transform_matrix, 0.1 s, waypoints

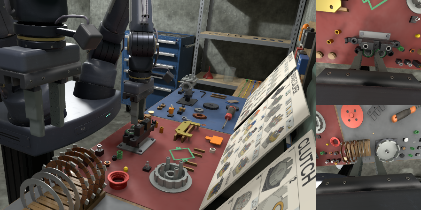R 381 -418 223, 0 0 -100, 1 -100 0, 31. L 338 -20 80, 0 0 -100, 1 -100 0, 31. Base. Camera 687 -714 411, -36 87 -34, 91 40 8
right matrix: 1.000 0.009 0.003 0.381 0.009 -1.000 -0.001 -0.418 0.003 0.001 -1.000 0.223; gripper: 0.031
left matrix: 1.000 0.010 0.001 0.338 0.010 -1.000 -0.003 -0.020 0.001 0.003 -1.000 0.080; gripper: 0.031
base: 0.000 0.000 0.000

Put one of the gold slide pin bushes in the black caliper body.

right matrix: 1.000 0.000 -0.004 0.381 0.000 -1.000 0.000 -0.418 -0.004 0.000 -1.000 0.223
left matrix: 1.000 -0.003 0.001 0.338 -0.003 -1.000 -0.006 -0.019 0.001 0.006 -1.000 0.084
base: 0.001 0.000 0.000
